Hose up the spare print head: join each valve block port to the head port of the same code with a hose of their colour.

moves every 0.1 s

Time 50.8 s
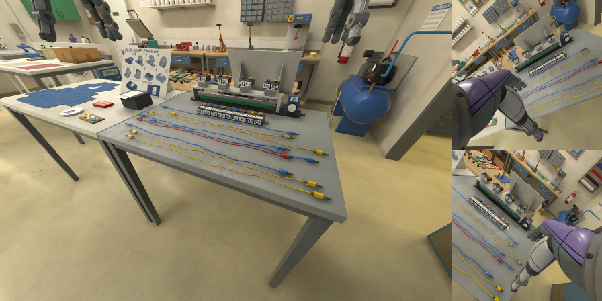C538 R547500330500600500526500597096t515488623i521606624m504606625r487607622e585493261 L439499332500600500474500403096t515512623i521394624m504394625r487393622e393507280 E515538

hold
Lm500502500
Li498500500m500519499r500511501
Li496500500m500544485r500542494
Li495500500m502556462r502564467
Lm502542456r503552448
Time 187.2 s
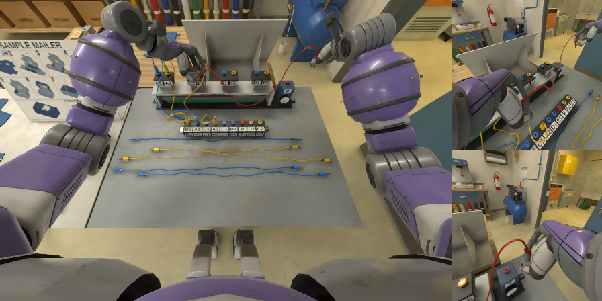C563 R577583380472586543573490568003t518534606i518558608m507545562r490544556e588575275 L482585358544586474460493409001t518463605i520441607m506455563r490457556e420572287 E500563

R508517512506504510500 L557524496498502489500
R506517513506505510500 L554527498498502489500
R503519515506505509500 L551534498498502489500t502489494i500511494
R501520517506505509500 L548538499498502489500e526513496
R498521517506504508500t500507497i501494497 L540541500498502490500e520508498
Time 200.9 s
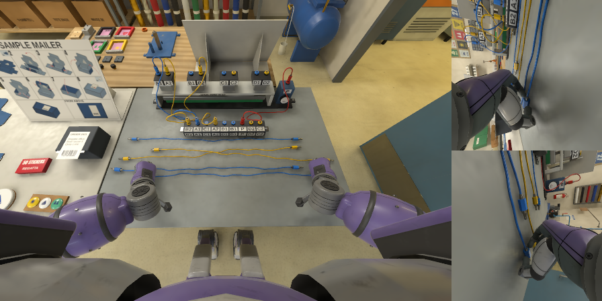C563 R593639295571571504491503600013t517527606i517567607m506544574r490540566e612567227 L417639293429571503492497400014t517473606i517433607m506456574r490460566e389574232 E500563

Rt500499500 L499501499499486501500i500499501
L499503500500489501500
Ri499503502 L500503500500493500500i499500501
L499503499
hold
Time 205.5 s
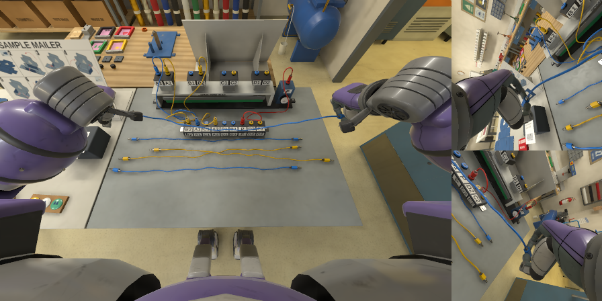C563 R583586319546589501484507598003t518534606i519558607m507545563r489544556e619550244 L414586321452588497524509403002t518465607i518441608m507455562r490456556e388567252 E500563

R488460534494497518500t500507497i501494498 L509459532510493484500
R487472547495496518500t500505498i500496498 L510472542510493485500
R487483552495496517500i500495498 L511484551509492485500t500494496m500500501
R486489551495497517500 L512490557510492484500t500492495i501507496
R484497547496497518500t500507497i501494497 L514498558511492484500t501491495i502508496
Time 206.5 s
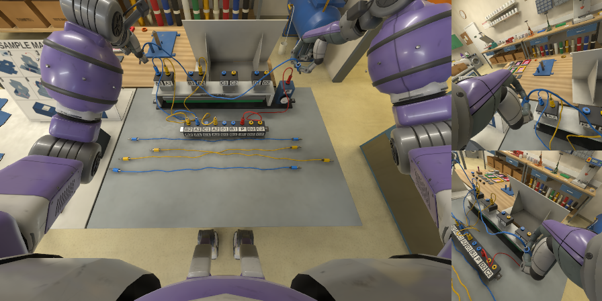C563 R555577359477596482464509593002t518534606i519558607m507545563r489544556e593561282 L433574372512595527561515422002t517465607i518441608m507455563r490456556e415574282 E500563

R444520498495497518500t502513493 L523507519512491483500
R443522494495497517500t501509496i502492496 L523507515511492484500
R446527494496497516500t501506497i501494497 L521508514510493486500t501489494i502510495
R449532495496498515500 L520511516509493487500t500493496i501507497
R452539496496498514500 L520516518508494487500t500494497i501505498
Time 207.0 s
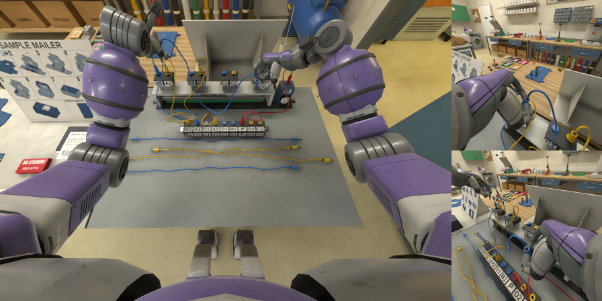C563 R522591357448581471456504590003t518534607i518558607m507545563r489544556e579574282 L447578383534580549576507436002t518465607i518441608m507455563r490456556e427581282 E500563

R457543497496498513500t500506497 L519518519507494488500
R465544499497498511500t500507497 L516519519506495491500t501493496i501507496
R471544500498499509500t500506497 L514519518505496492500t501493497i501506497e514504501
R479539501499499507500 L511517515504497494500e505500502
R485531501499499505500t501508496i502493496 L508513512503498496500t501494497e498497503
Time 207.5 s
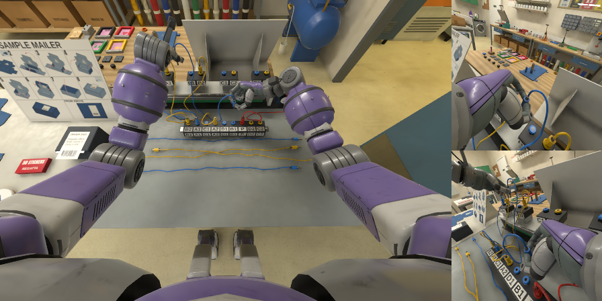C563 R505613356436569466452500588003t517534607i518558607m507545563r489544556e565583280 L455587393541570559581500442002t518465607i518441608m507455563r490456556e436583282 E500563

R493516501t501509496i502491496 L503507506502499498500e497497502
Rt501511495i502490495
Rt501509496i501492496 L500500500
Rt501506497i500495497
hold
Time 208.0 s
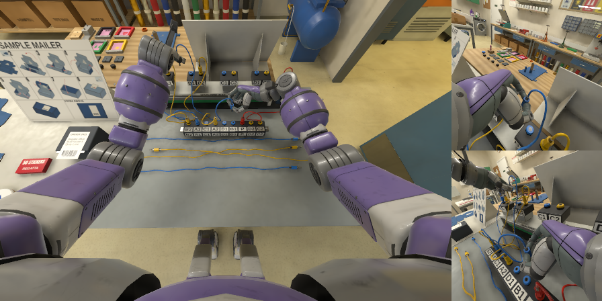C563 R504616357436568465452500588003t518534607i519558608m507545563r489544556e563583281 L455589394542568560582500443002t518466607i518441608m507455563r490456556e435582283 E500563

hold
hold
hold
R502504491499500501500 L511502498502500499500
R503508482 L521505496503499498500e505506496
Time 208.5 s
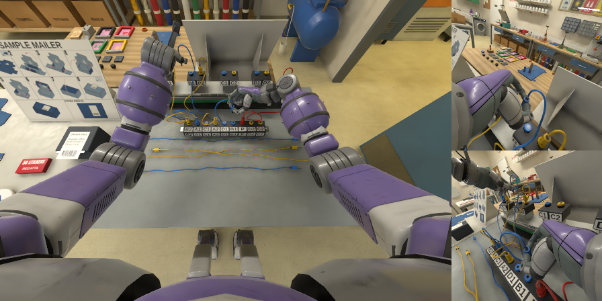C563 R504617354435568465453500588003t518534607i518558608m507545563r489544556e564584279 L458589394543567561582500443002t518466607i518441608m507455563r490456556e436583282 E500563

R504511481499501501500 L522509495503499498500e501505496
R504512486499501501500 L516510496503500498500e501504495
R502511492 L509510498e503504495
R500510496 L505510499e503503496
R500509499 L501509500e501502497
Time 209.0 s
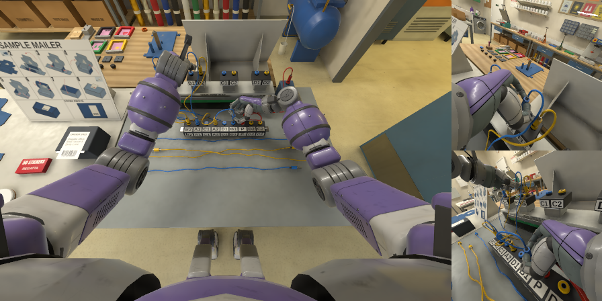C563 R505623349434567465453500588003t518534607i518558608m507545563r489544556e565588273 L465594392544564563582500443002t518466607i518441608m507455563r490456556e437585280 E500563

R500507500 L500507500e500502498
R500504500 L500505500e500502499
L500502500e500501499
R500501500t500507496i501494497 Lt500493497e500500499
Rt500506497i501494498 Lt500494497
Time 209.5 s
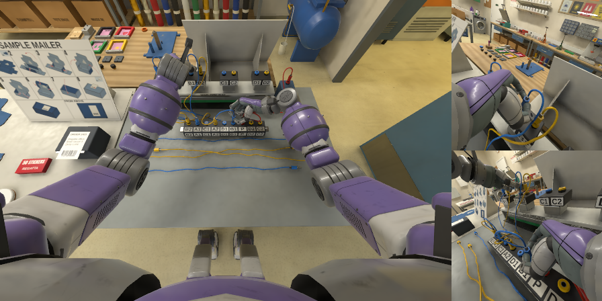C563 R505624349434567465453500588003t518534607i518558607m507545563r489544556e565589273 L465596392544564563582500443002t518465607i518441608m507455563r490456556e437586280 E500563

hold
Rt500508496i501493497
Rt500509496i501492496 Lt500493497
Rt501510495i502491495 Lt500492496i501508496
Rt501514493i502488493 Lt501489494i502510494r500501500
R500502499t502522487i504481487m500500501r501499501 L500501500t502482490i504516490m500500501r500501501
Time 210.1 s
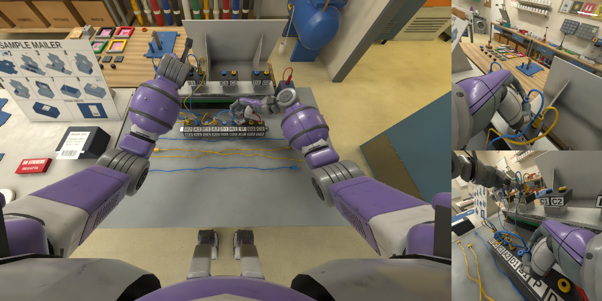C563 R505624349434567465453500588003t518534606i518558608m507545563r489544556e565589273 L465596392544564563582500443002t518465606i518441608m507455563r490456556e437586280 E500563

Rt503527482i505477483 L501502500t503475483i505523484
R501504499i506476482 L501504500t503474481i506524482
R501505498t503527481r500500499 L502505500t503474481m500500499r500500499
Rm500500499
hold
